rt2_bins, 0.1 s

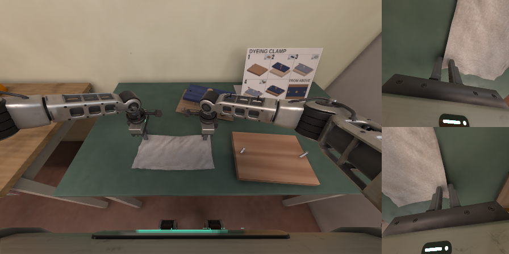R 453 -67 16, -1 0 -100, 100 -1 -1, 16. L 456 212 15, 0 0 -100, -100 1 0, 16. Base. Head 0 52. Camera 115 0 519, 61 0 -79, 0 -100 0

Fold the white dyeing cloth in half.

0 129 128 128 128 128 128 218 129 128 129 128 128 128 218 128 128 128 128 128
